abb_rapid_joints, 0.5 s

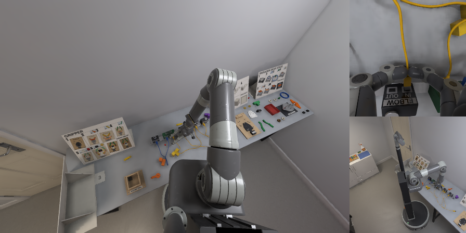R joints 5 66 13 111 -31 9 -90, 474 92 38, -6 14 -99, -45 88 15, 0, tips 0 -12 157, 30 126 155, 0 10 159, -30 126 155. Torso joints 986. Base. Camera 11 159 1043, 56 2 -83, 4 -100 0
MoveAbsJ [5.0,66.0,12.6,111.2,-31.1,8.7,-89.6], vmax, fine, tool0;
g_MoveTo 0.0;
Set_thumb [0.0,-12.2,157.0];
Set_index [30.3,126.4,155.4];
Set_middle [0.0,10.2,158.9];
Set_ring [-30.3,126.5,154.8];
Set_torso [986.2];
Set_base [0.0,0.0,0.0];

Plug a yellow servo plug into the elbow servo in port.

MoveAbsJ [4.9,66.1,13.0,110.4,-31.2,9.6,-89.7], vmax, fine, tool0;
Set_thumb [0.0,-6.7,154.4];
Set_index [30.3,126.5,155.6];
Set_middle [0.0,1.1,154.3];
Set_ring [-30.3,126.7,154.8];
Set_base [0.1,0.0,0.0];
